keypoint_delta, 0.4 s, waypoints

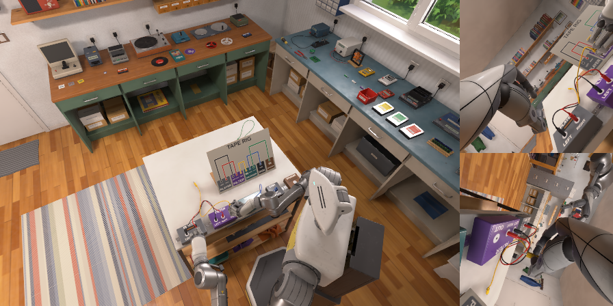R -20 1281 619, -79 33 51, -54 1 -84, 0, tips 18 41 123, 21 61 123, 7 48 68, -12 46 60. L -183 1225 425, -35 74 57, 6 62 -78, 14, tips 16 -29 122, 17 -73 124, 7 -47 80, -11 -44 71. Base. Camera 1408, -1 79 61, 100 2 0

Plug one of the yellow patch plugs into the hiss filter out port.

R501541500503500503498500495t502505498i499494496m500501499r500500500 L499500500501500500501500500t500500500i500500500m500500499r500500500 B500500500
